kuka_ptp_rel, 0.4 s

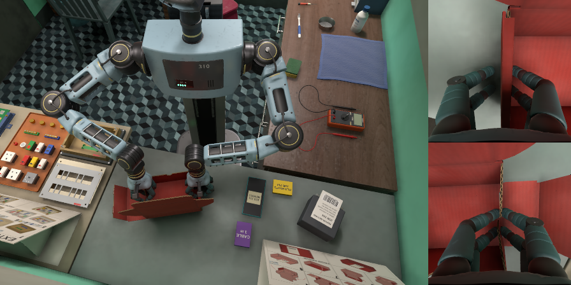R joints 64 59 -86 120 -127 71 -31, 452 -195 839, 31 4 -95, 13 -99 0, 0, tips 18 -5 130, 19 9 131, -19 7 130, -19 -7 130. L joints 70 20 -95 103 -123 84 5, 419 12 819, 20 3 -98, 16 -99 0, 23, tips 19 23 130, 19 -16 128, -19 -15 128, -19 20 128. Torso joints 688. Base. Camera 748 104 1834, -47 -4 -88, -3 100 -3

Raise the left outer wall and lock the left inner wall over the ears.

R: PTP_REL {A1 0.00, A2 -0.01, A3 0.00, A4 -0.06, A5 0.03, A6 -0.03, A7 -0.05}
L: PTP_REL {A1 0.00, A2 -0.04, A3 0.00, A4 -0.07, A5 0.02, A6 -0.01, A7 -0.04}
L: GRIP(47.7)
L: SET_thumb({thumb_x 0.0, thumb_y 1.6, thumb_z 0.4})
L: SET_index({index_x 0.0, index_y -4.3, index_z 1.2})
L: SET_middle({middle_x 0.0, middle_y -5.3, middle_z 0.7})
L: SET_ring({ring_x 0.0, ring_y 16.5, ring_z 1.1})
